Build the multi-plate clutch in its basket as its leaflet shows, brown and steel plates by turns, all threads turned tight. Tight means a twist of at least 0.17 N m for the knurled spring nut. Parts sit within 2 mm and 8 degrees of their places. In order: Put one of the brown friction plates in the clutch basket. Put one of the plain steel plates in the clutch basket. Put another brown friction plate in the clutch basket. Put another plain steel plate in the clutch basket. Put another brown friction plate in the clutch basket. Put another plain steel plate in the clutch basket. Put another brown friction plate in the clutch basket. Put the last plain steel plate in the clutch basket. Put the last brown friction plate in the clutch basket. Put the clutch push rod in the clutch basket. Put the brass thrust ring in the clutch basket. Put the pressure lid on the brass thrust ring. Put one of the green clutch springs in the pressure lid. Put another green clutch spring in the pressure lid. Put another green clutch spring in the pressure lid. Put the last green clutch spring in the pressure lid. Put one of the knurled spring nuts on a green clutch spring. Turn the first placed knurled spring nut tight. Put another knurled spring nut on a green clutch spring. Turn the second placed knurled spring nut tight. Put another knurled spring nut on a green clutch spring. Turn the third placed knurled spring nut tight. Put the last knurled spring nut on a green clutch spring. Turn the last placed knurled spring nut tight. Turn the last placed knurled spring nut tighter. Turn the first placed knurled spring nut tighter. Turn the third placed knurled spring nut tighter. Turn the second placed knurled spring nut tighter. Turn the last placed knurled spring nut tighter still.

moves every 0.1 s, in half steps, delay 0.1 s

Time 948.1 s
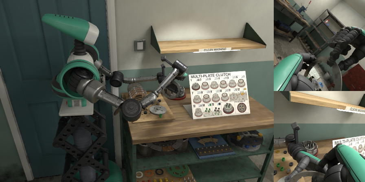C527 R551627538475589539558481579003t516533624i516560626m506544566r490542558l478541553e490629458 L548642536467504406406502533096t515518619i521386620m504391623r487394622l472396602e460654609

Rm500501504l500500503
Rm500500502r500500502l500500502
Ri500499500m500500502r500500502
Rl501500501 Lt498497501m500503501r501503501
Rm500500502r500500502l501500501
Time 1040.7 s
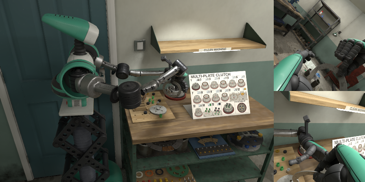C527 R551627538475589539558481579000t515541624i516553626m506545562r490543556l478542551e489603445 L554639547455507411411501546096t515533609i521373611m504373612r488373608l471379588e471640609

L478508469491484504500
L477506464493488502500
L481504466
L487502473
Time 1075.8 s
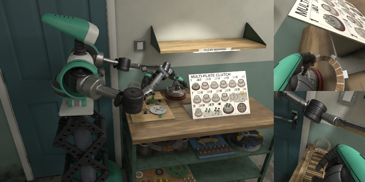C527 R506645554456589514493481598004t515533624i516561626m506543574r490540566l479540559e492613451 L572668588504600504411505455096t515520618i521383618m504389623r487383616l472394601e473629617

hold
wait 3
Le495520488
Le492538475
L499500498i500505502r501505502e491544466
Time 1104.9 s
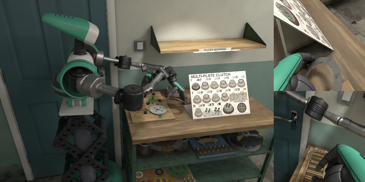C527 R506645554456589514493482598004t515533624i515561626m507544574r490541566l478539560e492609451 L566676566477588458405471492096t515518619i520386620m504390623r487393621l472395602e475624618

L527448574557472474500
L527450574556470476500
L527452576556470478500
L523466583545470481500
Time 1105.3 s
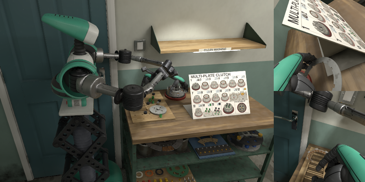C527 R506645554456589514493482598004t515533624i515561626m507544574r490541566l478539560e492609451 L572666583499600496406498465096t516518619i520386620m504390623r487393621l472395602e476614621

L516486594528470489500e505486497
L508508604511468497500e498496506
L504522613499466502500e495506511
L501532615491466502500e492514512
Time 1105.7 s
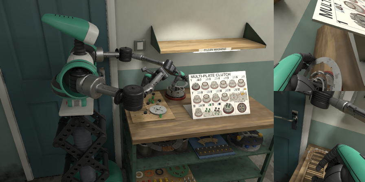C527 R506645554456589514493481598004t515533624i515561626m507544574r490541566l478539560e492609451 L576662603506598519417515446096t516518619i520386620m504390623r487393621l472395602e477611621

L499536608489470503500e496516507
L499536585491476502500e501514498
L499542556496484501500
L499544527498492501500
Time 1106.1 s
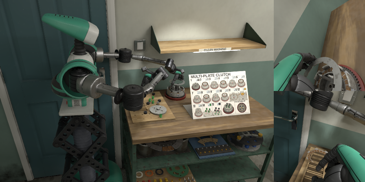C527 R506645554456589514493482598004t515533624i515561626m507544574r490541566l478539560e492609451 L576669625501599513431510429096t516518619i520386620m504390623r487393621l472395602e476614622

L499544510t498497500i500505502r501503501
L500538500
L499528498
L500514500
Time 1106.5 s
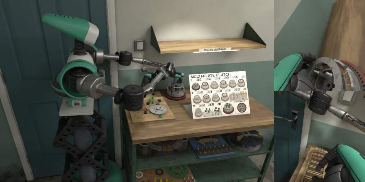C527 R506645554456589514493482598004t515533624i515561626m507544574r490541566l478539560e492609451 L576678629499599512433508426096t515518619i521386620m504390623r487393622l472395602e476618619

hold
L498500499
hold
hold
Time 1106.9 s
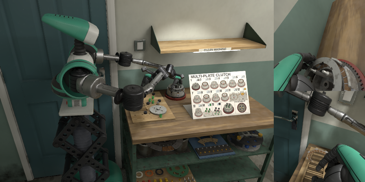C527 R506645554456589514493482598004t515533624i515561626m507544574r490541566l478539560e492609451 L576681629499599512433508426096t515518619i521387620m504390623r487394622l472395602e476619618

L500500500t498499501i500502501m500501500r500501500
L500502500502498499500t499500500i500500501m500500501r500500501
L500504500504500499500t500501499i500499499m500499499r500499500l500499499
L498504499t500501500i500499499m500498499r500499499l500498499
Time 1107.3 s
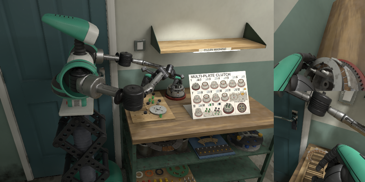C527 R506645554456589514493482598004t515533624i515561626m507544574r490541566l478539560e492609451 L576681629500599513434510426096t515519619i521385620m504389623r487393622l472395602e476619618

Lt503502499i500498498m500498498r500498498l500497498
L500502500t504503499i500497498m500497498r500497498l500497498
L500502500t500510494i500493494m500490493r500489493l500490491
Lm500490494r501491494
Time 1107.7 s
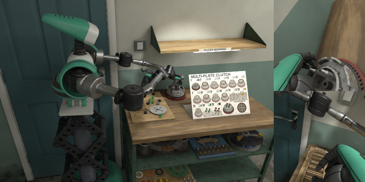C527 R506645554456589514493482598004t515533624i515561626m507544574r490541566l478539560e492609451 L576682629500599514433510426096t519522617i521383618m504386620r487390620l472392600e476619618

Lt495506495r500491494l500492493
Lt497501499i500498499m500497498r500493495
Lt499499500l499496496
Ll499496496
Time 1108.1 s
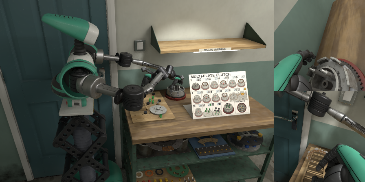C527 R506645554456589514493482598004t515533624i515561626m507544574r490541566l478539560e492609451 L576682629500599514433510426096t515530612i521377613m504377614r487378612l472385594e476619618

hold
hold
R497502510 L500484500l499497497
R495504526 L500466500
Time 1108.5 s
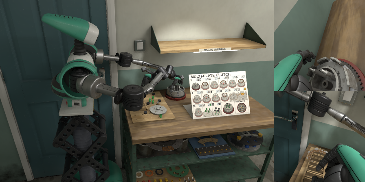C527 R506645554456589514493482598004t515533624i515561626m507544574r490541566l478539560e492609451 L576682629500599514433510426096t515529612i521377613m504377614r487376610l472383592e476619618

R491510554e518500540 L500448500
R488514580e525500561 L499444502
R483518599e527502576 L499458502
R483520607e524506586 L500482500502500501500
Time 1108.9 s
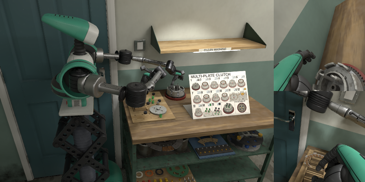C527 R504648566456589513493482598004t515533624i515561626m507544574r490541566l478539560e495609459 L576671629500599514433510426096t515529612i521377613m504377614r487376610l471381591e476615621

R483520605e517508588 L500494500
R485520600502502499500e511510586 L500496500500500500500
R485518583e506508574
R488518567e502510561
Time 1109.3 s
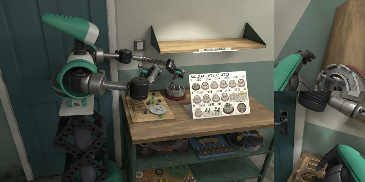C527 R501652588455588514493481598004t515533624i515561626m507544574r490541566l478539560e499611478 L576670629500599514433511426096t515529612i521377613m504377614r487376610l471381591e476614621

R491512547e499508541
R494508529e499504527
R498504514
hold
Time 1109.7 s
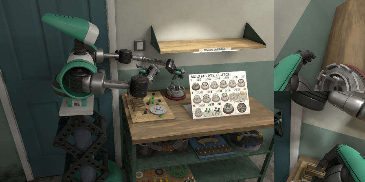C527 R500654596456589514494481598004t515533624i515561626m507544574r490541566l478539560e499612487 L576670629500599514433511426096t515529612i521377613m504377614r487376610l471381591e476614621

hold
hold
hold
R499516498
R499534496
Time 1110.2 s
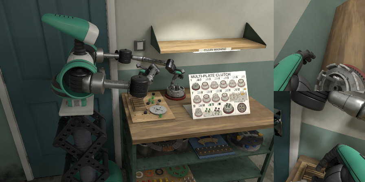C527 R500655597456589514494481598004t515533624i515561626m507544574r490541566l478539560e499613488 L576670629500599514433511426096t515529612i521377613m504377614r487376610l471381590e476614621

R499544496
R501544498
R500538500500498500500
R500528500
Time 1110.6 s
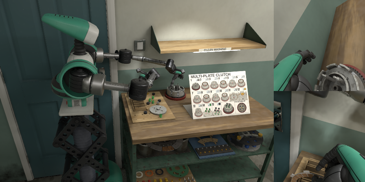C527 R500664596456589514494481598004t515533624i515561626m507544574r490541566l478539560e499617488 L576670629500599514433511426096t515529612i521377613m504377614r487376610l471381590e476614621

hold
R500504500
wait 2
Rt500502500i501496499
Rt500504500i501494500
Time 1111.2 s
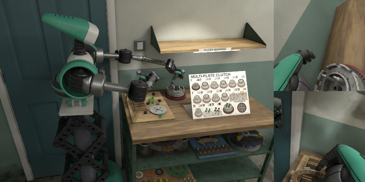C527 R500666596456589514493481598004t515533624i515561626m507544574r490541566l478539560e498620489 L576670629500599514433511426096t515529612i521377613m504377614r487376610l471381590e476614621

hold
Rt499504500i500495500
Rt499504500i500495499
Rt500504500
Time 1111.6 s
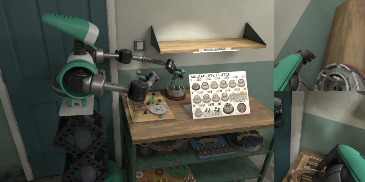C527 R500666596456589514493481598000t515536624i516555626m507544574r490541566l478539560e498620489 L576670629500599514433511426096t515529612i521377613m504377614r487376610l471381590e476614621

Rt500501500
Rt501505498i501494498m500500499r500500499l501500499
Rt501510496i502490496m500500497r500500497l501500497
Rt501512495i502488495
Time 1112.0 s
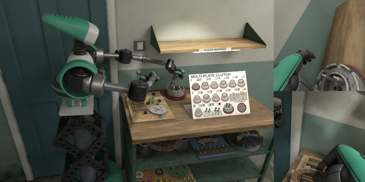C527 R500667596456589514493481598000t515538624i517552625m507544573r490541566l479539559e498620489 L576670629500599514433511426096t515529612i521377613m504377614r487376610l471381590e476614621

Rt501511496m500500497r500500497l501500497
R498496499i502491497m500500497r500500497l501501497 L501500496t500503498i500496497m500496497r500496497l499496496
R498490499m500500497e503488497 L505498481494506498500t500504497
R501478498m500500497r500500497l500500498 L511498461486516498500t500504497
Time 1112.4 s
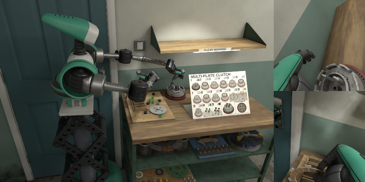C527 R500666596456589514493481598000t515541623i517549625m507544569r490540562l479539555e498620489 L576670628500599514433510427096t515531611i521375611m504374612r487374609l471379589e476614621

R502464494i501491496m500500497l500500498 L519498433474528495500t500502498i500499499r500499499
R502452486500502500500m500500497r500501497l500500498 L528498406464538494500e501502498
R507450460504506499500 L531498390458544495500e504506487
R517450432509508498500t502509497i501494498m500501498r500501498l500501499 L528498385456544494500e506512477
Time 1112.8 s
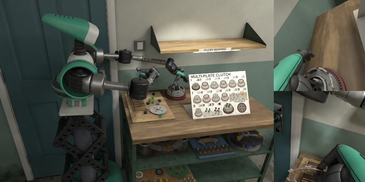C527 R500658594456589515494481598000t515541623i518547624m507544565r490541558l479540553e499615486 L581670612504600493418499442096t515534609i521373610m504373611r487372607l470378587e476615622

R526452406515516498500 L506504390452542499500e502520486
R530452390521522498500 L481504395448542506500
R532452384525526499500i500492497r500501499l500501499e455506357 L454508404444542514500
R532450386527526499500e441506367 L436506410443540519500
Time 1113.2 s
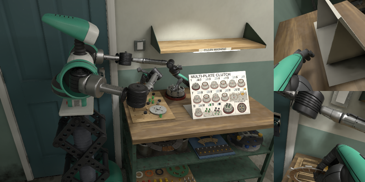C527 R506648575461587531506469595000t515542623i518548625m507545563r490541557l478541552e496613464 L581670588495591460405483473096t515534609i521373610m504373611r487372607l470378587e476618618

R535450389525526499500e431508381 L429504412442540521500
R542452393523526498500e428508399 L433494413439538518500
R560456405514524502500t502510497i502490496r499501499e446496431 L441472419437534510500
R578460420505522504500e469488462 L453444429433528502500
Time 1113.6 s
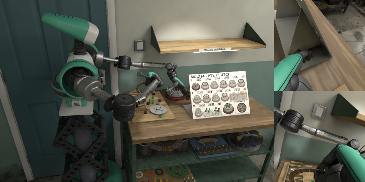C527 R514638553471580553523453585000t514542623i517549625m507545563r490542556l478541551e483614438 L566669569469566431406467510096t515534609i521373610m504373611r487372607l470378587e474626617

R596460439496522507500e494480490 L464420436430522497500
R607464453487524511500e515472513 L467410439429518495500
R612468469473528515500e533456532 L469410441431516493500
R609472481464532517500e543444547 L473416447438514493500
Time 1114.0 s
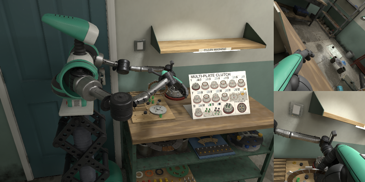C527 R535630540475581553540459582000t513541624i518549625m507545563r490543556l478541551e480610434 L558651555459529414409483538096t515534609i521373610m504373611r487372607l470378587e472633615

R588478491467528514500 L480440461454510495500
R561484498475522510500 L486464475471506498500
R529492500484512504500 L493482490485504500500
R508498500
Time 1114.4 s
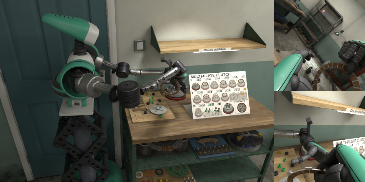C527 R551626538475588540558480579000t513541624i518549625m507545563r490543556l478541551e488601444 L554639548454506411411498546096t515534609i521373610m504373611r487372607l470378587e472637611

R500500500
hold
hold
L500500500
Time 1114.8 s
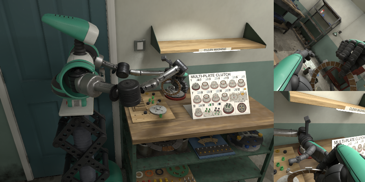C527 R551626538475589539558481579000t513541624i518549625m507545563r490543556l478541551e488600445 L554639547453504412412498547096t515534609i521373610m504373611r487372607l470378587e472637610

hold
Le498506491
hold
Le499508487
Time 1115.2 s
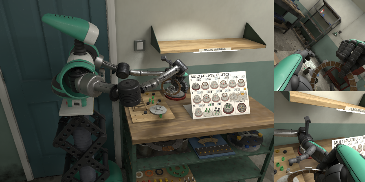C527 R551626538476589539558481579000t513541624i518549625m507545563r490543556l478541551e488600445 L554639548453504412412498547096t515534609i521373610m504373611r487372607l470378587e472638609

hold
hold
hold
L491496493501490504500
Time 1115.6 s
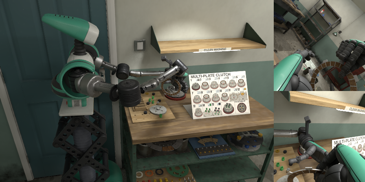C527 R551626538476589539558481579000t513541624i518549625m507545563r490543556l478541551e488600445 L554639547453504412412498547096t515534609i521373610m504373611r487372607l470378587e472639608

L483492485502480509500
L473490476503472511500
L469484471503468513500
L470488465501476511500
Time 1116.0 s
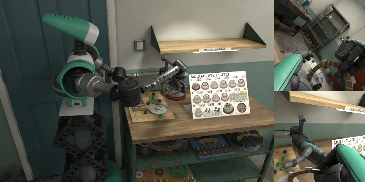C527 R551626538475589539558481579000t513541624i518549625m507545563r490543556l478541551e488600445 L551638544467504406406491533096t515534609i521373610m504373611r487372607l470378587e464647613

L475492462500486506500
L484498467499494504500
L490502475
L496500484
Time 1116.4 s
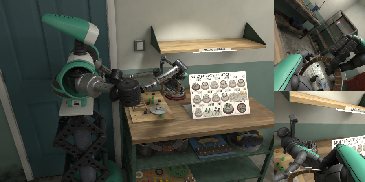C527 R551626538476589539558481579000t513541624i518549625m507545563r490543556l478541551e488600445 L547637537476502403404487523096t515534609i521373610m504373611r487372607l470378587e457653618

hold
hold
hold
Lt500494505i500506505m500506505r500506505l501506506
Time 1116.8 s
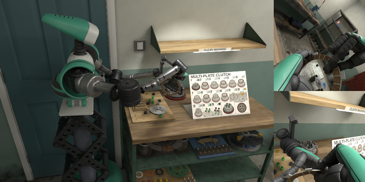C527 R551626538476589539558481579000t513541624i518549625m507545563r490543556l478541551e488600445 L547637535476502403404487524096t515534609i521373610m504373611r487372607l470378587e457653617

Lt500489508i500512509m500512509r500511509l502511510
L498500499i500513509m500513509r500512509l501511510
Lt500502499i500501500m500501500r500506504l500501501
Lt500503497i500499498m500496496
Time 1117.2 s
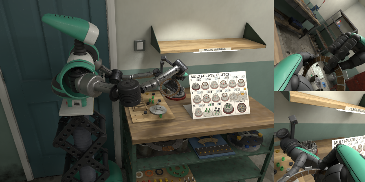C527 R551626538476589539558481579000t512541624i518549625m507545563r490543556l478541551e488600445 L547637535476502403404487524096t515525615i521382617m504383619r487382615l472390598e457653617

Lt500501499i500502501m500499499l500498498
Lt500495502r500503502l500502502
Li500503502
Lt500496502i500503501m500502501r500504502l500503502
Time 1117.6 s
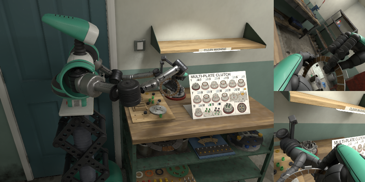C527 R551626538476589539558481579000t512541624i518549625m507545563r490543556l478541551e488600445 L547637535476502403404487524096t515525615i521384618m504383618r487384617l472389597e457653617

Lt500496502i500504502m500503501r501502501l500503502
Lm500503502r501503501
Lt499499501
Li500504502
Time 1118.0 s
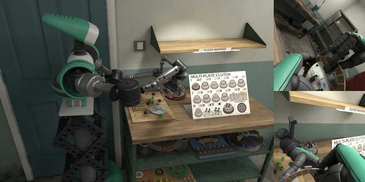C527 R551626538476589539558481579000t512541624i518549625m507545563r490543556l478541551e488600445 L547637535476502403404487524096t516522617i521385618m504386620r487385617l472392599e457654617

hold
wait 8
Lt500500499r500504501
Le497508487
Le495514474
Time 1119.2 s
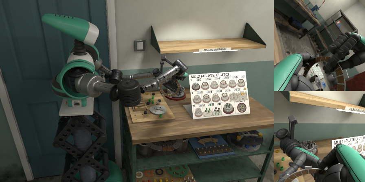C527 R551626538476589539558481579000t512541624i518549625m507545563r490543556l478541551e488600445 L547637535476502403404487524096t515523617i521385619m504386620r487385617l472392600e457654617

Lr501501501
hold
L500500500
Lr501504501
